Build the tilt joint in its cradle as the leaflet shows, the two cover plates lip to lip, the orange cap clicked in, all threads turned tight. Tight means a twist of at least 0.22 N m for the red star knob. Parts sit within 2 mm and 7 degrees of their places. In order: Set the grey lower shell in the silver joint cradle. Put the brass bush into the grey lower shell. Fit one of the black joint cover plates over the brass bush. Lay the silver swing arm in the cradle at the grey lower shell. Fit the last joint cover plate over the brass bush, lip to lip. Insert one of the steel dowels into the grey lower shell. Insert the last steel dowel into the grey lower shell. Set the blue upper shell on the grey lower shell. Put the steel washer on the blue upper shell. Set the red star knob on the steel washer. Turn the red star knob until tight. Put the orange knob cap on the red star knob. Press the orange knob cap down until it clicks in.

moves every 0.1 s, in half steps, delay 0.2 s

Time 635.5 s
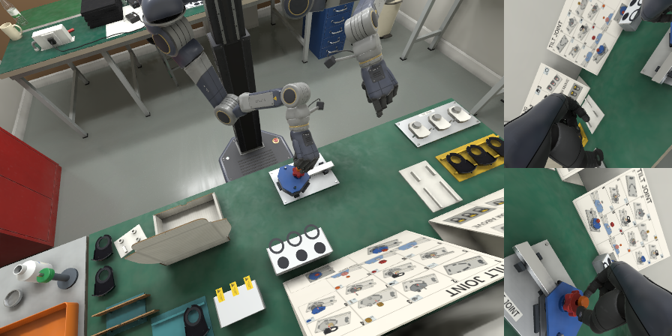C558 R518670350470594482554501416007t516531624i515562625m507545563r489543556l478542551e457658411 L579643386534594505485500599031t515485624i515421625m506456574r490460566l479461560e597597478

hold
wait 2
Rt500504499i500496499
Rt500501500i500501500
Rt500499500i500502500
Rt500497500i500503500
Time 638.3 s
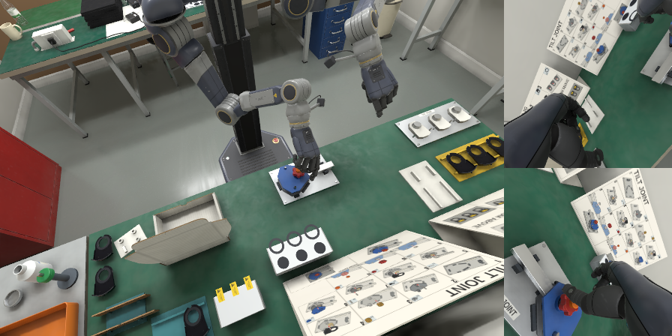C558 R518666350470594482554501416026t564556610i517618617m504576623r488552606l479540580e458657410 L579643386534594505485500599031t515485624i515421625m506456574r490460566l479461560e597597478

Rt492509493i501499501m501506495l497522486
Rt497493506i495481515m500481512r502494504l501504497
Rt494478513i491449526m500433515r502454517l503480512
Rt483464512i493420519m501405483r505414496l511438510
Rt471457501i497435507m502425456r506418458l517424479
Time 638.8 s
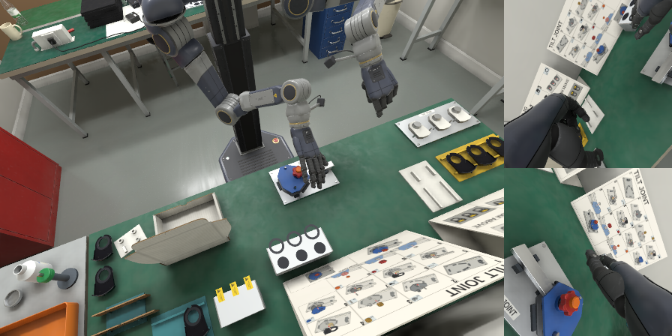C558 R518666350470594482554501416025t559602575i525637604m504647609r483638604l459620589e458657410 L579643386534594505485500599031t515485624i515421625m506456574r490460566l479461560e597597478

Rt473465494m502467458r505455451l513448458
Rt483480493i500491498l509483464
Rt493492497i500497499m500498493
Rt498498498i501496499m500500495r500500494l501500496
R496498500503500497500t498498499i501496499
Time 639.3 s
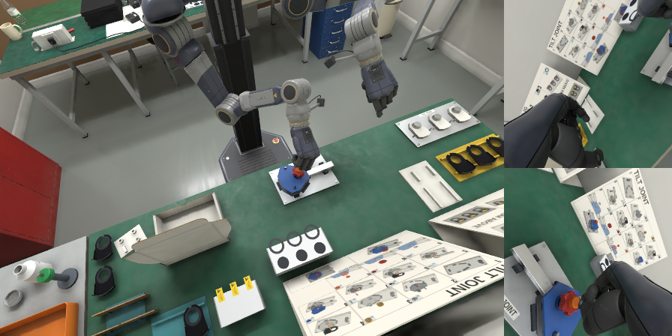C558 R518666350470594482554501416000t526548583i516554626m506543579r490540572l477539564e458657410 L579643386534594505485500599031t515485624i515421625m506456574r490460566l479461560e597597478

R494498500505500492500
R492500501511500483500
R490500502514500475500t499499499
R490500502517500472500
R490500502517500472500
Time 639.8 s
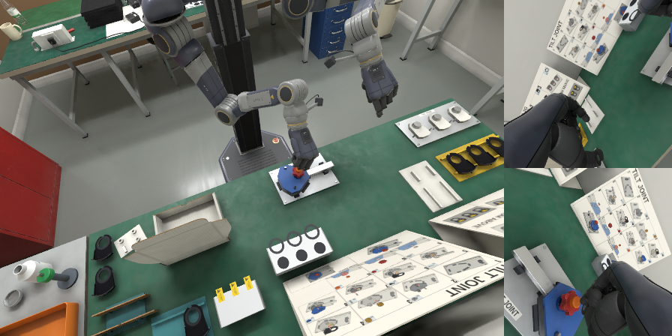C558 R518666350476596486554501416000t522545581i517549625m506543574r490540566l478539560e457658410 L579643386534594505485500599031t515485624i515421625m506456574r490460566l479461560e597597478

R492502501512500476500
R492506501509500484500
R494512500505502492500
R496516501
R498520501
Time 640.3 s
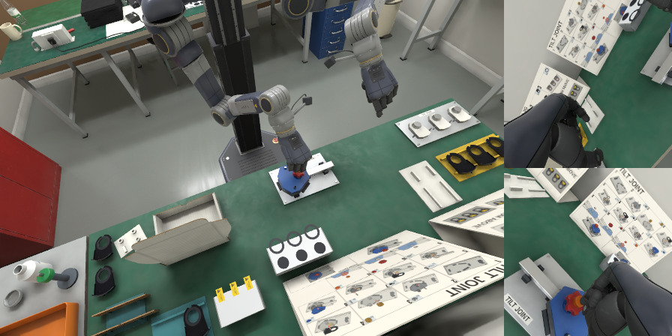C558 R517667351497600498554500416000t522544580i517548625m506543574r490540566l478539560e453661412 L579643386534594505485500599031t515485624i515421625m506456574r490460566l479461560e597597478

R499524503
R497530503503498501500
R495538504
R496540506i499505502
R495540508i499506502
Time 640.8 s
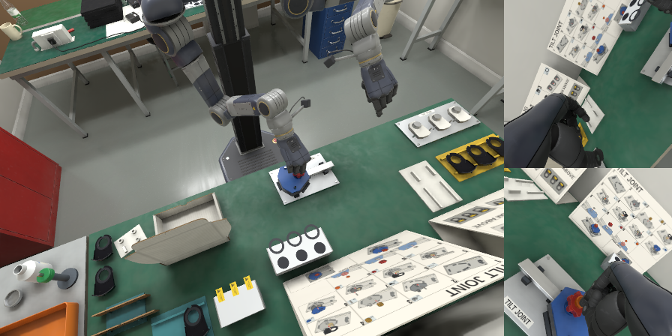C558 R517669350501600499554498416000t522544580i518544623m506543574r490540566l478539560e451661413 L578643386534594505485500599031t515485624i515421625m506456574r490460566l479461560e597597478

hold
Ri498509503
hold
R495528508i498510503
R495512508i498509503
R497492508
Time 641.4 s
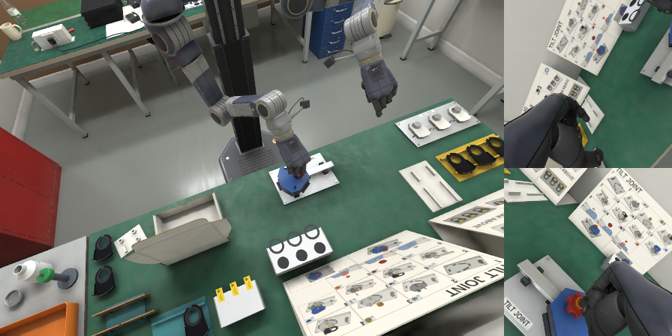C558 R517670350502600499554498416000t521543580i518543623m506543574r490540566l478539560e451661413 L578643386534594505485500599031t515485624i515421625m506456574r490460566l479461560e597597477

R498472505i498508502
R493452503499500503500i499506502e523486493
R481446507495500504500i500499500
R466450513493500509500i500498499
R442460518489500517500
